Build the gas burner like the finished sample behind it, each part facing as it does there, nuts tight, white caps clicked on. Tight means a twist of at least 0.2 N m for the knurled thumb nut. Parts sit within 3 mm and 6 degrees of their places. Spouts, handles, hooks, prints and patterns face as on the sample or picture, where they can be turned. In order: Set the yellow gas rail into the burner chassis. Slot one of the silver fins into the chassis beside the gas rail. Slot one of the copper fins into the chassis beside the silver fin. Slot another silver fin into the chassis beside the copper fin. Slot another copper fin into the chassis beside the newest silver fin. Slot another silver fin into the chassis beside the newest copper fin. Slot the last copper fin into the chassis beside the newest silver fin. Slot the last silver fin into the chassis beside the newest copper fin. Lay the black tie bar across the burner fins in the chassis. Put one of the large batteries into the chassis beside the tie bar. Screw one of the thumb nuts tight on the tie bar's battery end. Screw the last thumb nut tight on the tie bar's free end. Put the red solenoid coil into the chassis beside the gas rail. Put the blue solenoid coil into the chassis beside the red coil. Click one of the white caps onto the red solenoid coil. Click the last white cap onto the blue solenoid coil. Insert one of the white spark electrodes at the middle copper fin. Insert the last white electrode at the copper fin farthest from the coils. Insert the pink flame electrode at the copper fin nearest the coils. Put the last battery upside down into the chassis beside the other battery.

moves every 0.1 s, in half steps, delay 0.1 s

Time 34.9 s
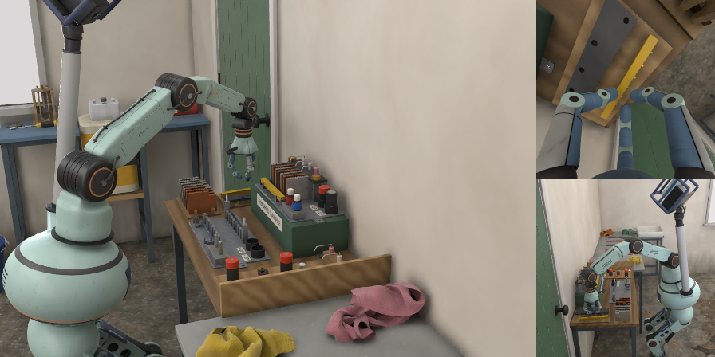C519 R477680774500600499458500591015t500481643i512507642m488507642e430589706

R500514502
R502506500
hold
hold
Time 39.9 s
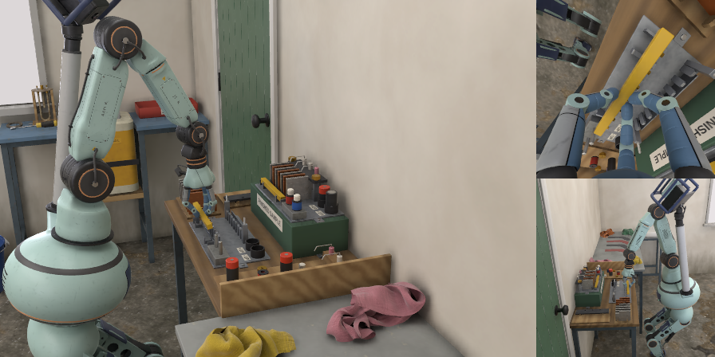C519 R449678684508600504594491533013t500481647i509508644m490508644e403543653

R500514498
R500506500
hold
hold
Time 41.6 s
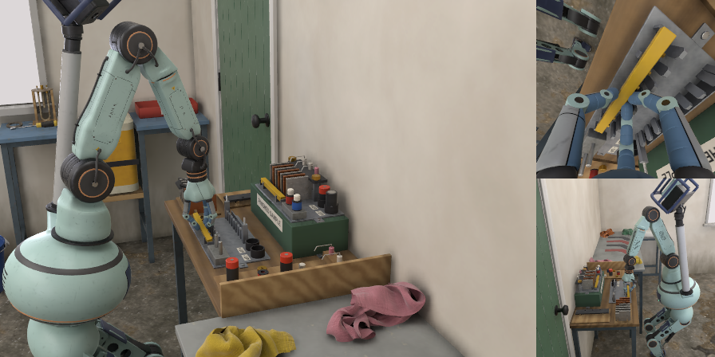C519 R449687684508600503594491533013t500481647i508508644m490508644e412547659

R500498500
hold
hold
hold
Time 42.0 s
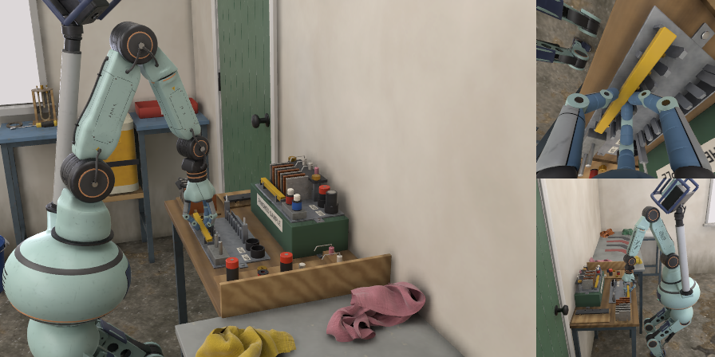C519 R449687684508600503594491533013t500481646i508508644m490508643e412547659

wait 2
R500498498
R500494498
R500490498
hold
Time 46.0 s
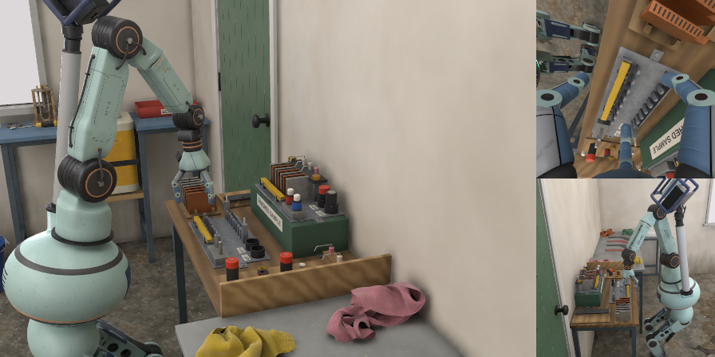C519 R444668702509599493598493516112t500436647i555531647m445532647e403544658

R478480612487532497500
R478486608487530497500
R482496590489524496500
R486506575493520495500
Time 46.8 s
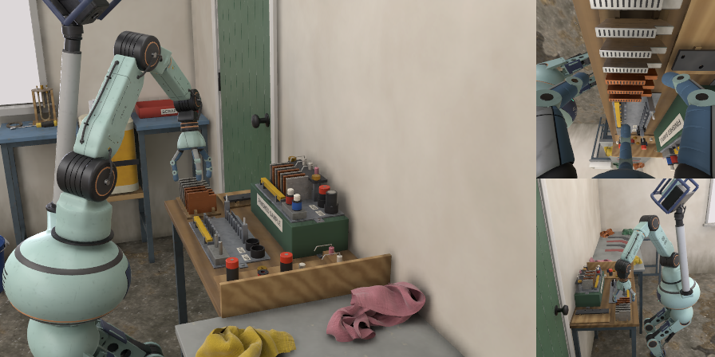C519 R436666738508596474598487483113t500435647i556532647m444532647e409557687

hold
hold
hold
R500510500500500498500t500513500i489494500m510494500
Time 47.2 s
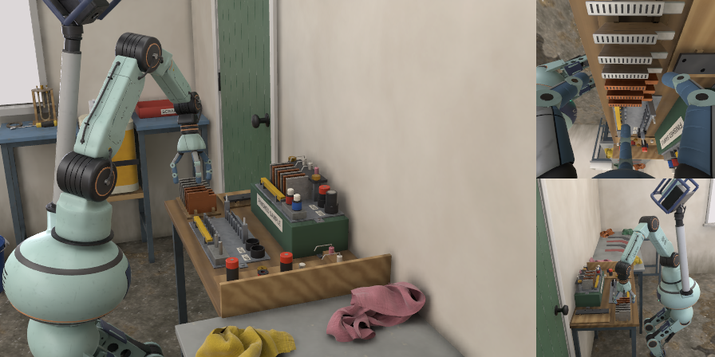C519 R436668739508596475598487483113t500435647i556532647m444532647e409558688

R500520500500502498500
R500522502i489494500m510494500
R500522500t500504500i489494500m510494500
R500516500t500502500i495498500m509495500
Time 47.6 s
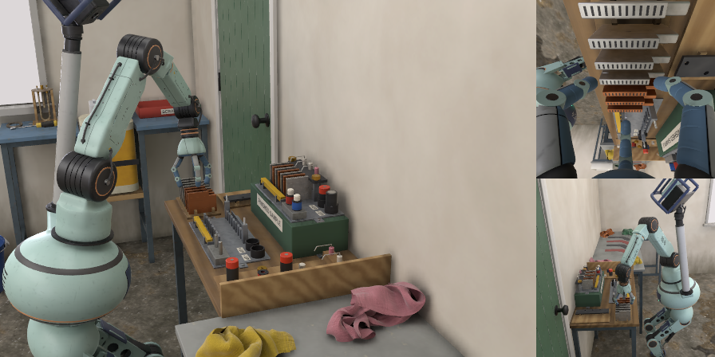C519 R436672739508596474597487482088t500448647i545525647m455526647e409559690

R500510500t500504500i496498500m504497500
R500506500t500507500i500499500m503498500
Rt500501500i498498500
Rt500503499i493495499m507496499
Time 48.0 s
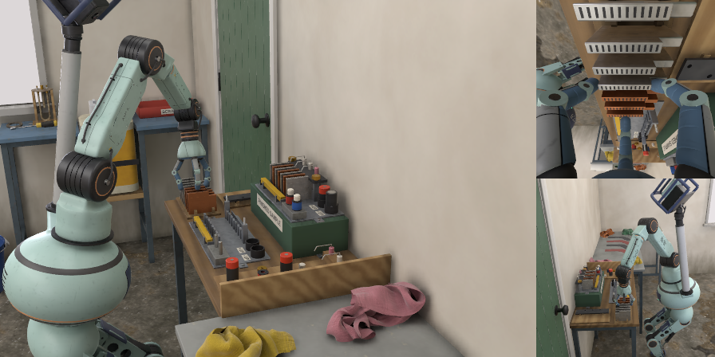C519 R436674739509596474597487482077t500451647i540524647m461522647e410560691

Rt500505499i490494498m509495498
hold
Rt500508499i490493498m506497499
Ri491492499m504498500
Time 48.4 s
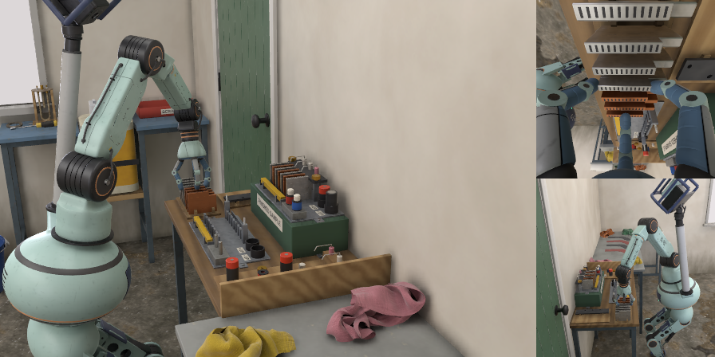C519 R436674739508596474597487482069t500451646i538524646m470518645e410560691

hold
R500496500i492491499
R500480500
R500458500
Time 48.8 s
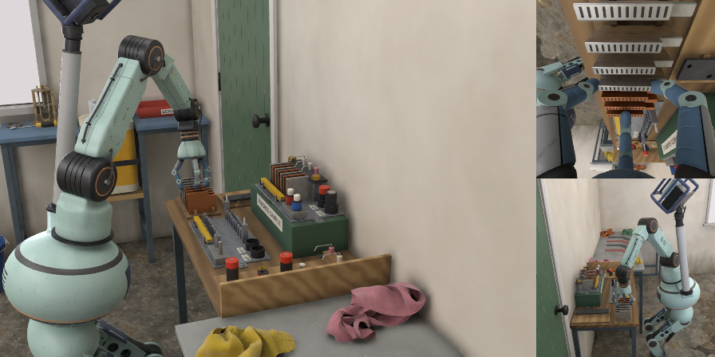C519 R436674739508596474597487482067t500452646i537524647m473516645e410560691

R502430498i493491498m499501500
R505412493t500506500
R510410479i494491499m498501501
R516422463m499500500
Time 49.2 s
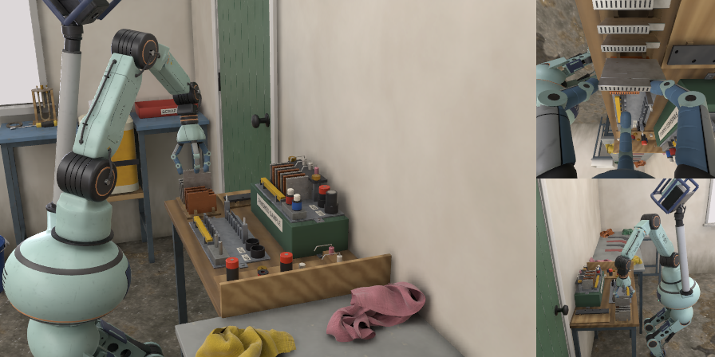C519 R437658738509596475597487482067t500451646i537524647m472517645e407555684

R525438441t500508499i493491498m500499499
R535456420498500498500t500509499m501499499
R544474404i492490498
R549492390t500508499i493490498
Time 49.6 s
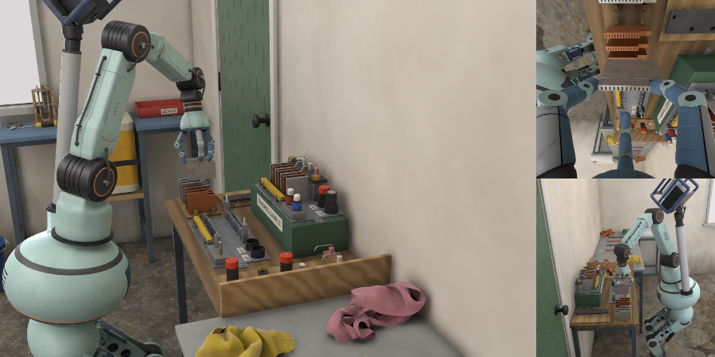C519 R443645723509596474597486482067t500451647i537523647m472516645e405548671

R550508386
R548518388
R548524388498498498500
R550528388
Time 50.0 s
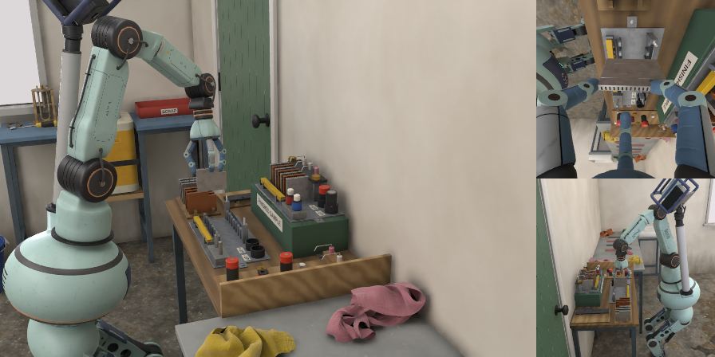C519 R454648698509596474597486482067t500451646i537523647m472516645e402544658

R549532392
R546536397
R539538409
R532540427
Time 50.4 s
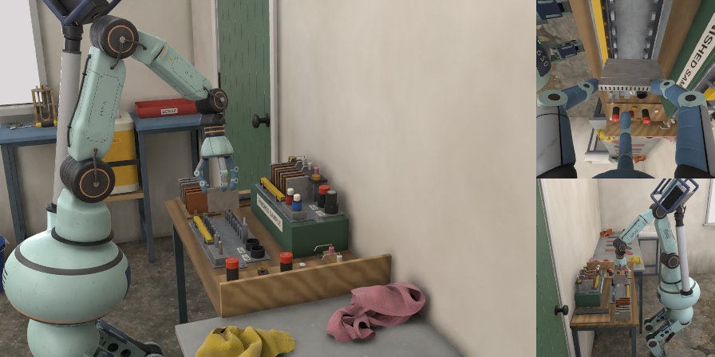C519 R465655675509596474597486483067t500451646i537523647m472516645e401543652

R523540450
R514538470
R507526486i494489498
R502514498
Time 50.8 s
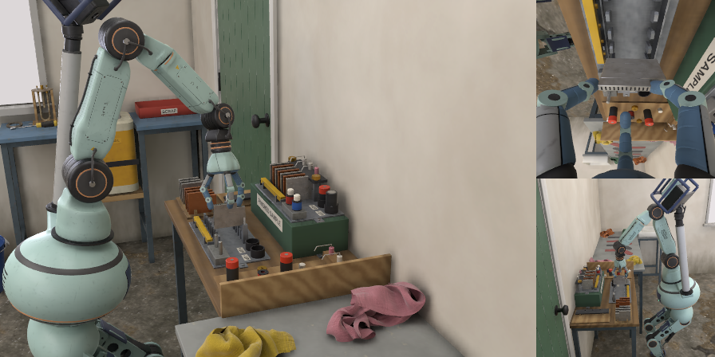C519 R469663665510596473597485483067t500451646i537523647m472516645e406544653

R500504500500500498500
hold
R500500500
hold
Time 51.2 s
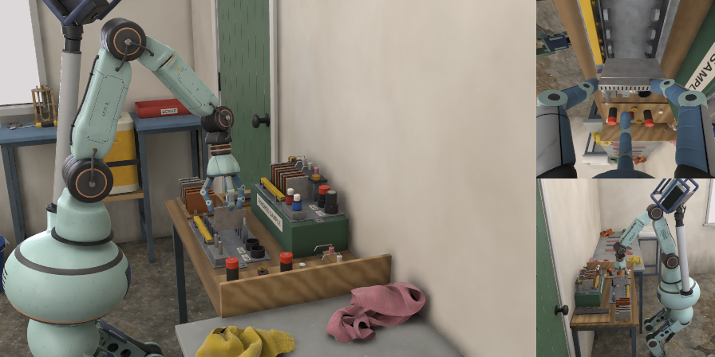C519 R469664665511596473597485483067t500451646i538523647m472516645e407544653

hold
R498504502
R498508502
R498510502500498502500
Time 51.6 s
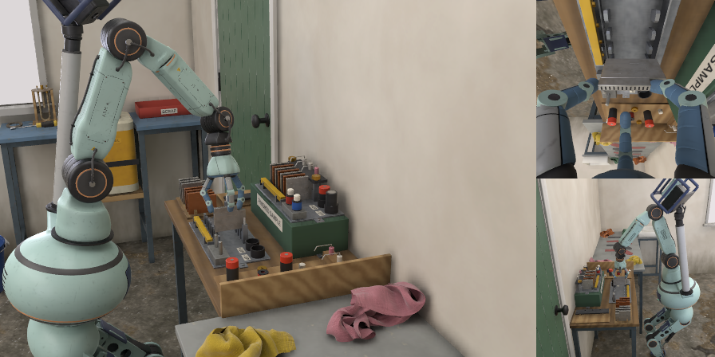C519 R469665665511596473597485483067t500451646i538523647m472516645e407544654

R498510502
R500510502500500500500
R500512500
R500512500
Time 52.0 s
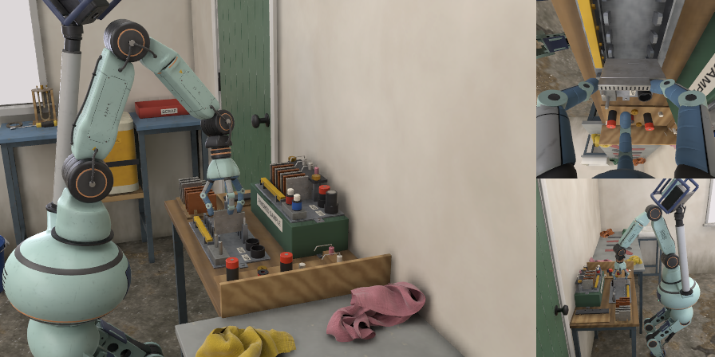C519 R469668665510596473598485484067t500451646i538523647m472516645e409545654

R502510500
R502510502
R500510502
R500510500
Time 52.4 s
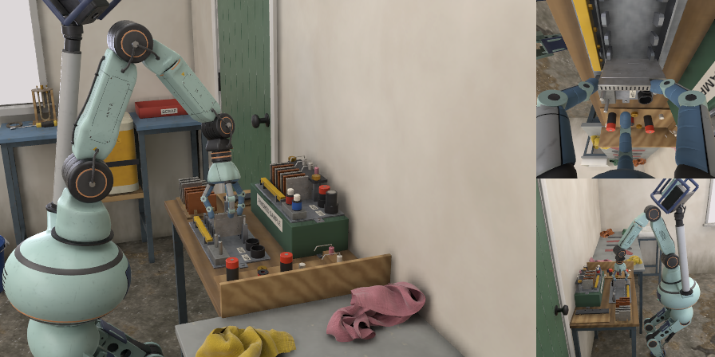C519 R469670665510596473598485484067t500451646i538523647m472516645e411546655

R500510500
R500510500
R500512500
R500512500
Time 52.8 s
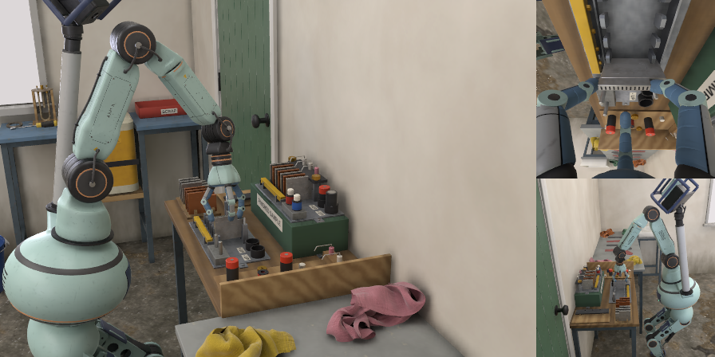C519 R469673665510596473598485484067t500451646i538523647m472516645e412547656

R500510500
R498510498
hold
R500502500
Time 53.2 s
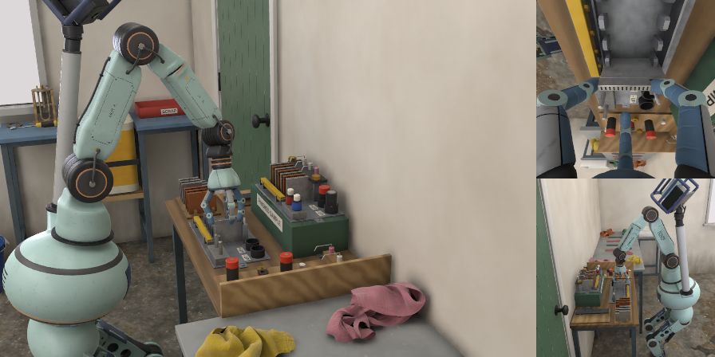C519 R469675665510596473598485484067t500451646i538523646m472516645e414548657

R500500500
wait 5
Rt500504500i496494499
R500498500t500501500i500499500
R500496500t500498500i502501500m498501500
R500492500t500496500i503502500m496502500
R500476502t500491500i507504500m487507501
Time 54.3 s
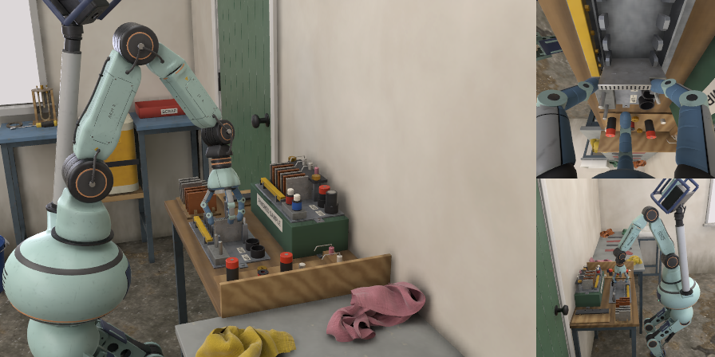C519 R469674665510596473598485484070t500450646i540524647m472516645e414547657

R497462507t500481500i516509500m475515502
R486456528t500488500i514507500
R475456553t500495500m485509501
R463464582t500501500m494504500
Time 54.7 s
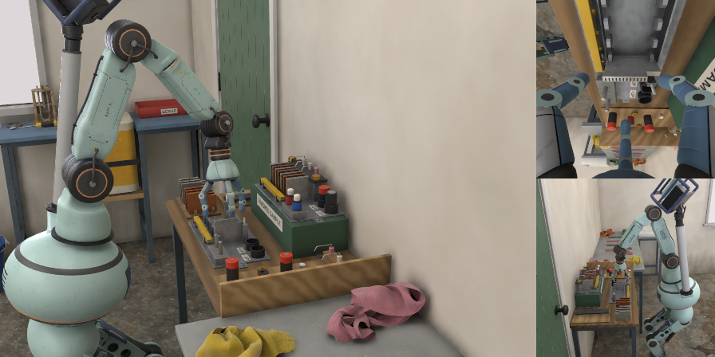C519 R468667668510596473598485484107t500434647i553531647m450529647e409545655

R452476603
R448486613500502502500t500501500
R446494615
R448500614
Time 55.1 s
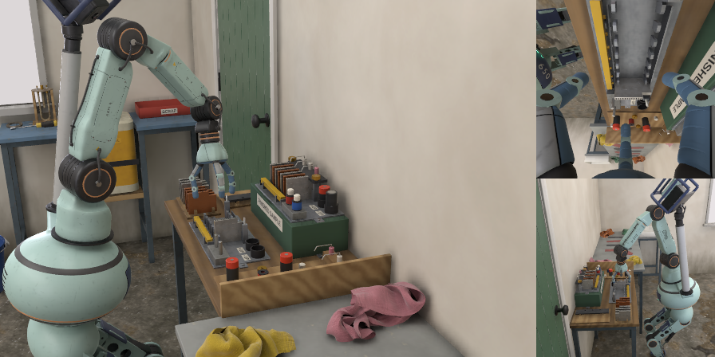C519 R458661689510596473597485483113t500435647i556532647m445532647e406545659

R449504610502500502500
R454512597
R461520581503500503500
R474530557
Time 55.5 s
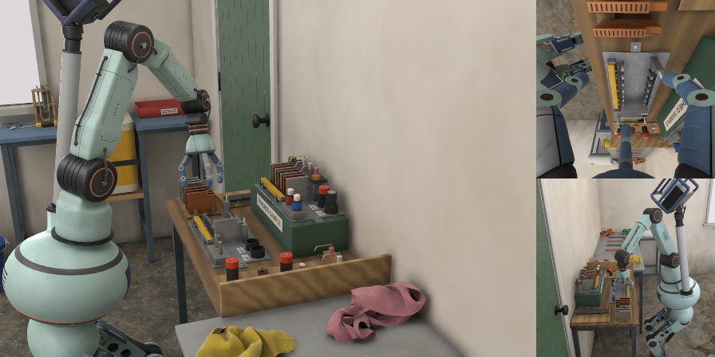C519 R447662712510596473597485483112t500436647i556532647m445532647e407548670

R485534534
R493526516
R498514502
hold
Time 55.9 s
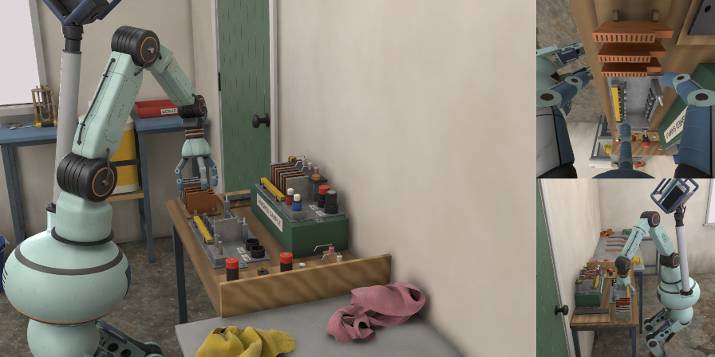C519 R443668721508596474598487483112t500436647i556532647m445532647e409552677

hold
hold
R500510500t500512500i490494500m509495500
R500520498500502500500
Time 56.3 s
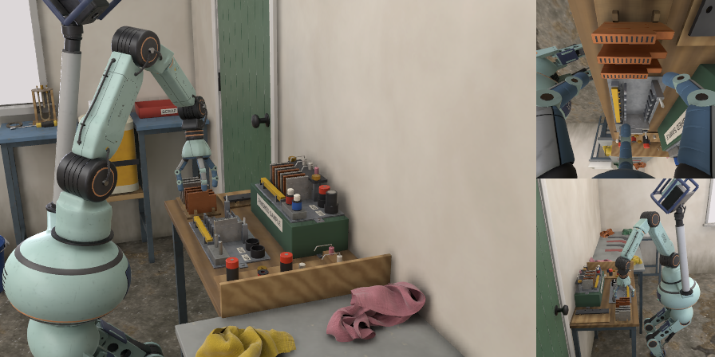C519 R443669721508596474598487483112t500436647i556532647m445532647e410552677

R498524498i490494500m509495500
R498522500502500498500t500504500i490494500m509494500
R500516500t500503500i490495500m509494500
R500510500500500500500t500505500i496498500m504498500
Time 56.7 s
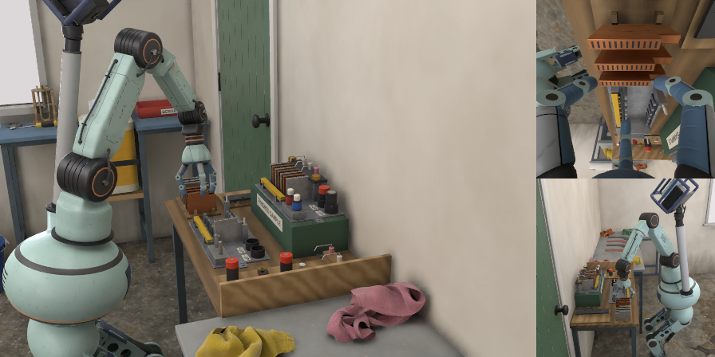C519 R442673721509596474597486482087t500448647i544525647m455526647e411554679

Rt500507500i496498500m504498500
R500502500t500500499m503499499
Rt500503500i493494499m507496499
Rt500505499i491493498m508495498
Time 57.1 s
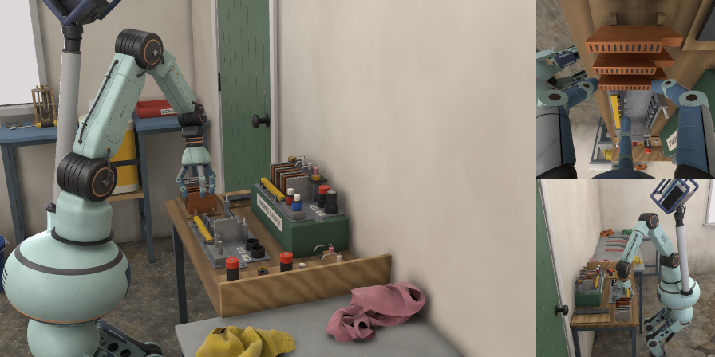C519 R442674721509596475597486482077t500451647i539524647m462522647e411554680

hold
Rt500509499i490492498m506496499
hold
Ri491491499
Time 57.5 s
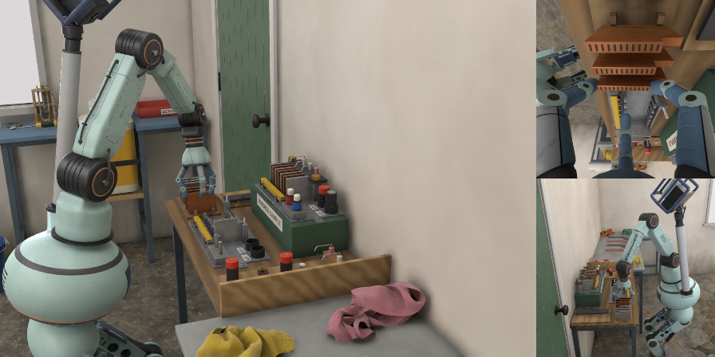C519 R442675721509596475597486482069t500451646i537524646m469518645e411554680

R500496500
R500482500
R500462500
R501438496
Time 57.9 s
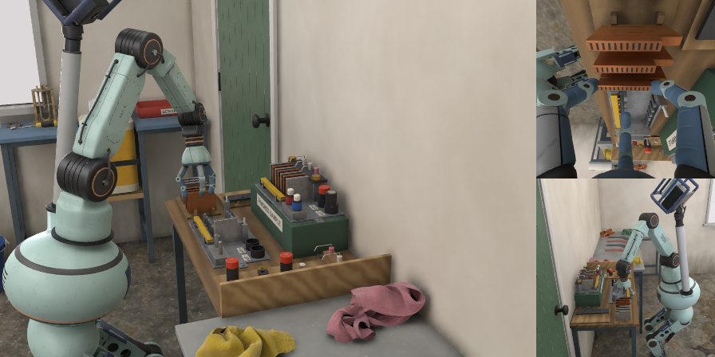C519 R442673721509596474597486482067t500451646i537524647m472516645e411554679

R506420490t500507500i493490498m499501500
R514424472i494490498
R525438449t500506499i495490498
R539458421t500507499i494490498
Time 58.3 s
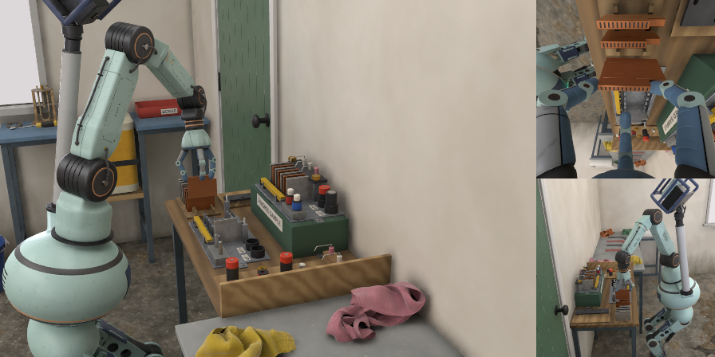C519 R444658718509596475597486482068t500451647i536524647m471517645e406548670

R547474403498500498500t500508499i493490498m501500500
R552488394
R551500392
R552510394498500498500i493490498
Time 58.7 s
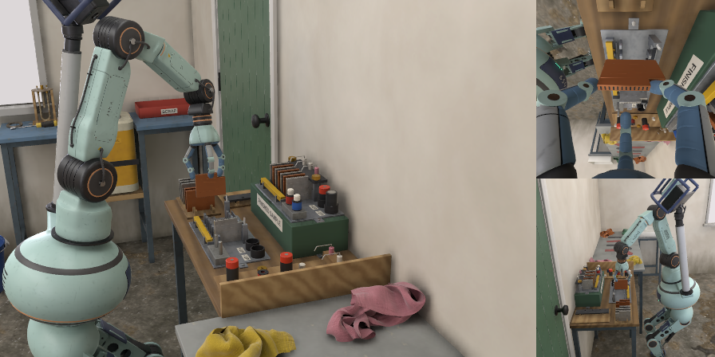C519 R454652698509596474597486482068t500451646i537523647m472517645e403544658

R549518399
R540530415
R532538435
R522542460
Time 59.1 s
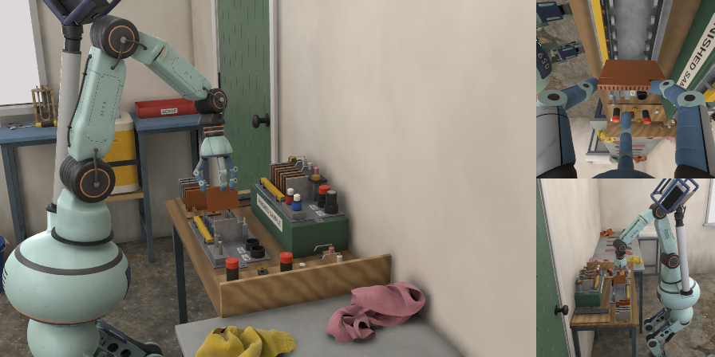C519 R464655677510596474597486482068t500451646i537523647m472517645e402543653

R510540481498500498500
R503528493
R500514498
R500506500
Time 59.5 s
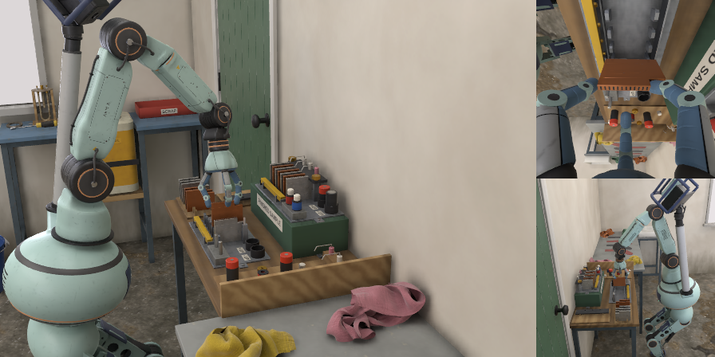C519 R467664671510596473597485482068t500451646i537523647m472517645e407544655

hold
hold
hold
R500502500500498500500i494489498
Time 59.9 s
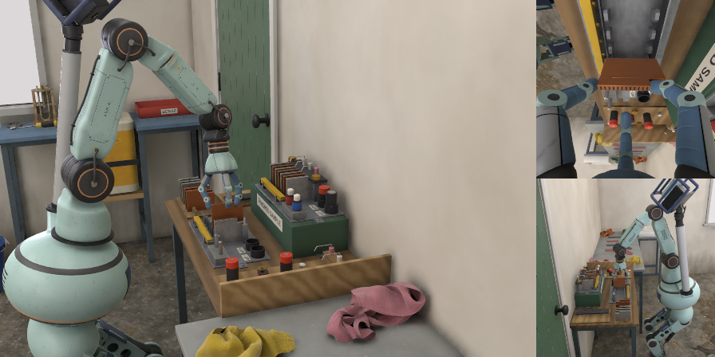C519 R467664671510596473597485482068t500451646i537523647m472517645e407545655

R500506502500496500500
R501508504500496500500
R501510504500496500500
R498510500
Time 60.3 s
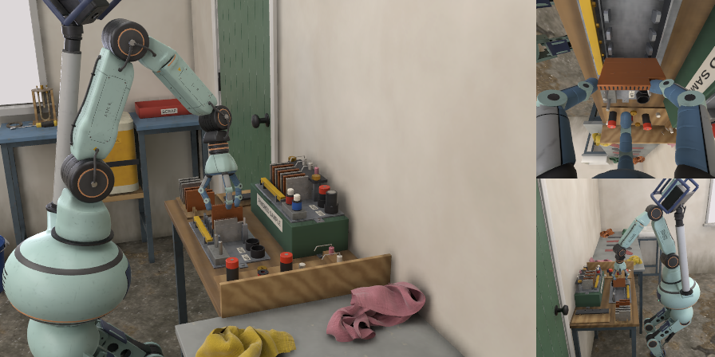C519 R467666671511596473598485485068t500451646i538522647m472517645e408545655

R498510500
R500510500
R502512500
R502512500
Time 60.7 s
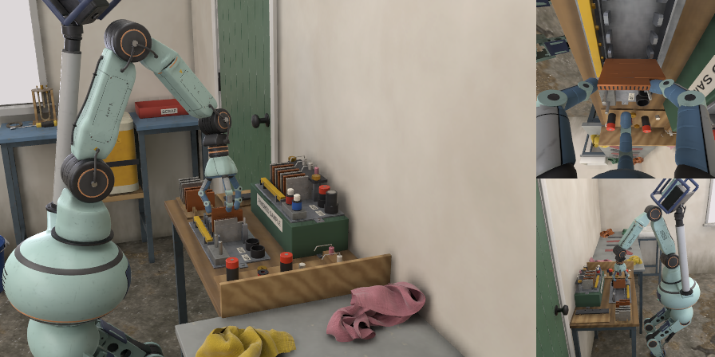C519 R467668671511596473598485485068t500451646i538522647m472517645e409546656

R502510500
R500510500
R500512502
R500512502
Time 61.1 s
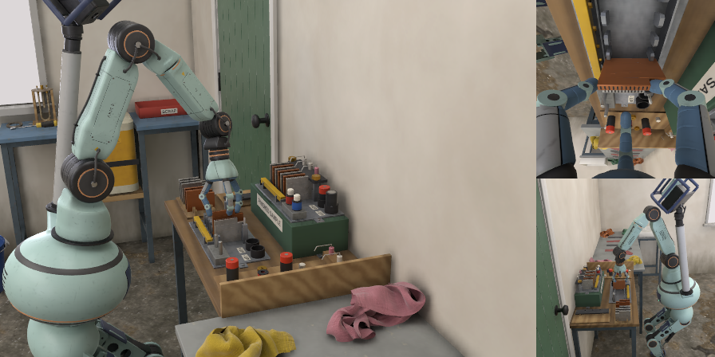C519 R467671671511596473598485485068t500451646i538522647m472517645e411547657

R500510500
R500510500
R500510500
R498510500
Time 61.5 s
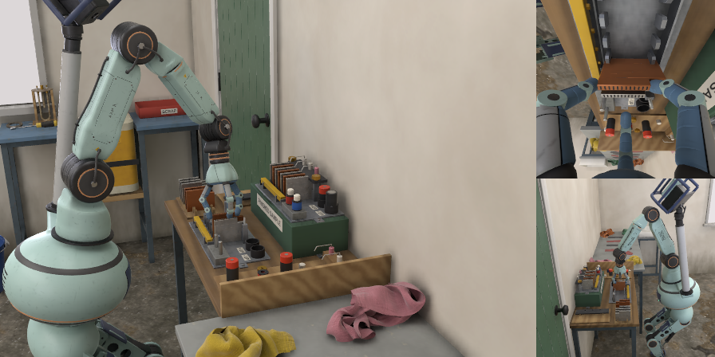C519 R467673671511596473598485485068t500451646i538522647m472517645e413547658

R498508500
R500506500
hold
R500500500
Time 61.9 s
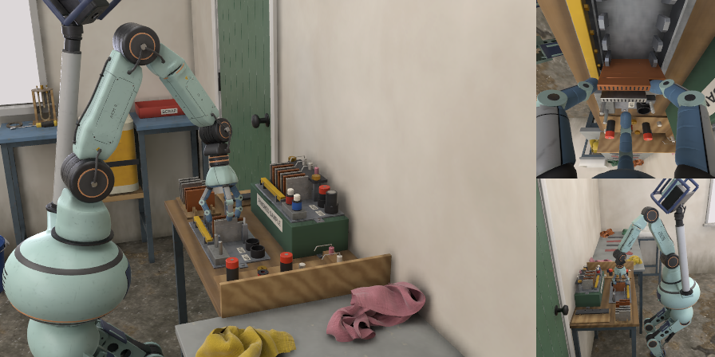C519 R467675671511596473598485485068t500450646i537522647m472517645e414548659

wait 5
R500498500t500507500i494493499
Rt500503500i498497500
R500496500t500499500i501500500m499500500
R500490500t500497500i503501500m497502500
R498476502t500495500i504502500m495503500
R496462509t500485499i514507499m479512501
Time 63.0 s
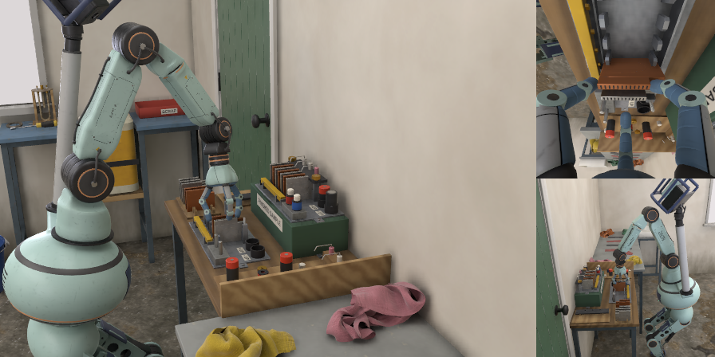C519 R467674671511596473598485485071t500448647i539524647m471517645e413548658

R487456532t500485500i516509500m476514502
R475460559t500492500i512507500m480511501
R461470589500502502500t500499500i506503500
R453478609t500502500
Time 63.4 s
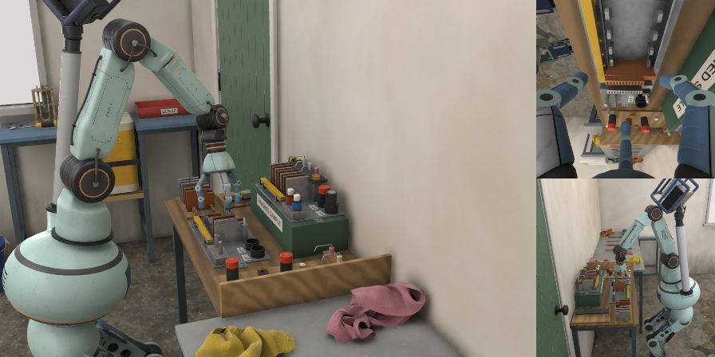C519 R464665678511596473598484486110t500434647i554532647m448530647e407545657

R447484619
R445490619
R447494619502502502500
R449498618
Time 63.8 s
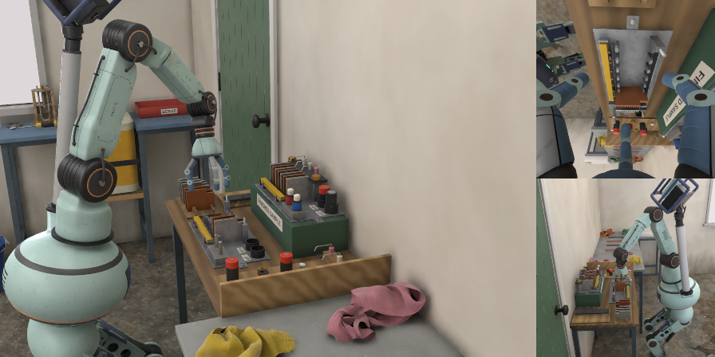C519 R453661704511596473598485485112t500436647i556532647m445532647e407547665

R448504621
R449508616502500502500
R454514605
R460520587
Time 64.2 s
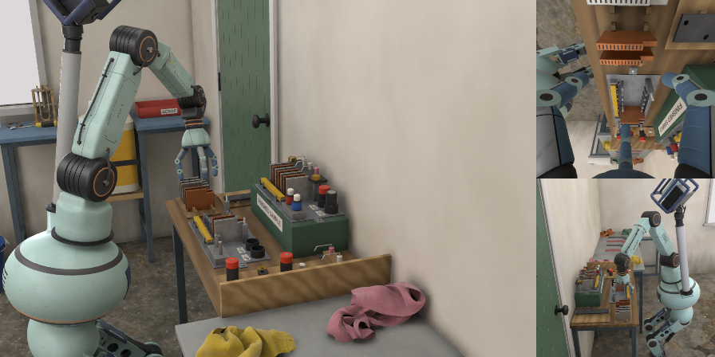C519 R441661730510596473598485484112t500436647i556532647m445532647e408553679

R474528564502502502500
R486532536
R493526516
R499514504
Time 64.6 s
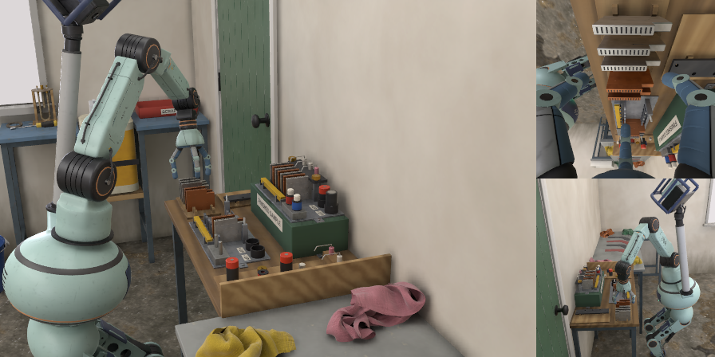C519 R435666744509596474598486483112t500436647i556532647m445532647e408559691

hold
hold
hold
R498510500t500513500i491495500m510494500
